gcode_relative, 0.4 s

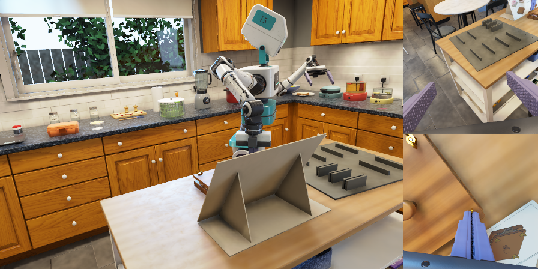R 142 -722 77, 0 0 -100, 100 8 0, 2. L 405 280 313, 28 -82 -50, -95 -30 -3, 128. Base. Camera 335 -1721 535, -36 89 -28, 93 36 -6

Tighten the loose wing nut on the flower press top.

T1 G91 G1 X0.2 Y0.7 Z-0.1 A0.1 B-0.1 C-51.0 S0.0
